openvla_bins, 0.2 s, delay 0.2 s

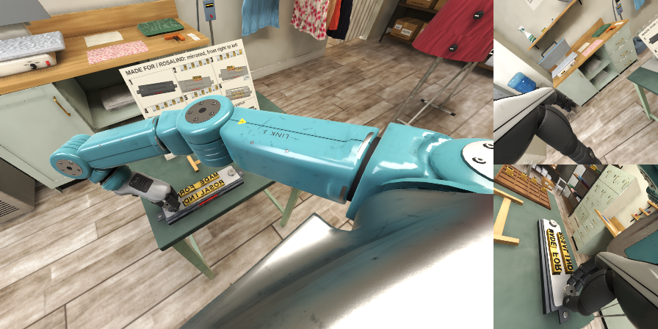R -221 110 518, 0 62 78, 98 16 -13, 18, tips 15 29 124, 24 61 126, 6 61 125. L -551 15 115, 0 62 79, 61 62 -49, 96, tips 15 12 123, 21 -106 124, 4 -106 125. Base. Head -38 52. Camera 520, 0 -62 -79

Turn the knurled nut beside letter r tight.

128 128 129 128 170 181 7 128 128 128 128 128 128 128 128 128 128 128 128 128 128 128 255 128 128 128 128 128 128 128 128 128 128 128 128 128 128
